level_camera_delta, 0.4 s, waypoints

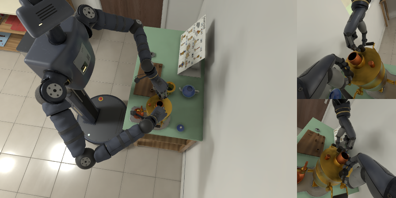R 71 1059 365, 12 98 16, 58 -20 79, 19, tips 14 30 124, 24 65 125, 6 64 125, -10 40 60, -21 39 54. L 90 1060 489, 14 98 -14, -67 20 72, 19, tips 15 -31 124, 24 -65 125, 5 -64 125, -9 -40 60, -21 -40 54. Base. Camera 1313, 1 92 40, 100 -1 0

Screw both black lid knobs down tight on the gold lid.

R500499501501559500486t503511497i499493498m500494498r500501497l500501498 L501499500499558500486t500487496i499508498m501506498r500499498l500499497 B500500500
